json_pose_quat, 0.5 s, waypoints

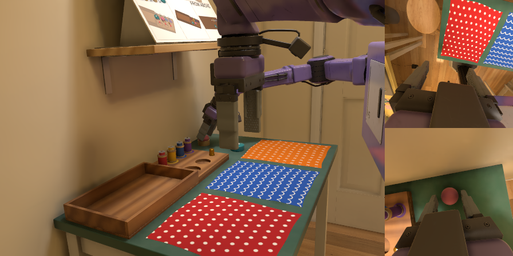R 635 -381 44, 49 -8 -87, -16 -99 0, 58. L 360 250 232, 0 0 -100, -17 -99 0, 94. Base. Camera 252 758 373, 34 -91 -24, -94 -34 -5
{"right": {"position": [0.635, -0.381, 0.044], "rotation": [0.023, 0.963, -0.079, 0.256], "gripper": 0.058}, "left": {"position": [0.360, 0.250, 0.232], "rotation": [0.002, -0.997, 0.083, 0.000], "gripper": 0.094}, "base": [0.000, 0.000, 0.000]}

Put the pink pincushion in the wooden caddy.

{"right": {"position": [0.644, -0.384, 0.029], "rotation": [0.024, 0.963, -0.079, 0.257]}}
